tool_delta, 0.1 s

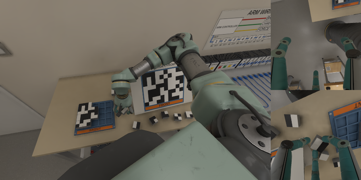R -62 587 334, 0 100 0, -78 0 62, 40, tips 0 -26 145, 26 12 146, -26 12 146. L -498 263 7, 0 100 0, 86 0 52, 142, tips 0 82 147, 71 -41 147, -71 -41 147. Base. Head -31 50. Camera 670, 0 77 64, 100 0 0

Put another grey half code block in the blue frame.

R500499500500500500485t500500500i495499498m505499498 L500500500500500500500 B500500500
